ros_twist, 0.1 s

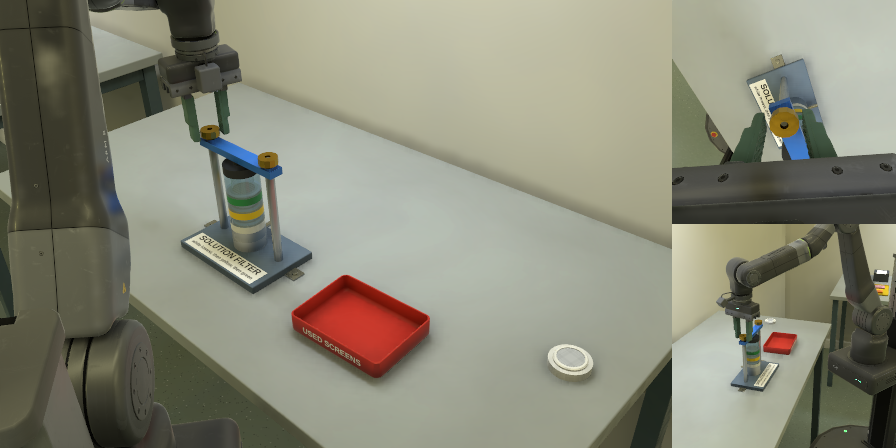R 577 -120 198, 0 0 -100, 37 -93 0, 37. Camera -444 -193 668, 83 -10 -55, -14 -99 -4

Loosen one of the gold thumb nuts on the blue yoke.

twist: {linear: {x: 0.003, y: -0.002, z: 0.000}, angular: {x: 0.00, y: -0.04, z: -0.01}}
gripper: {position: 0.000}
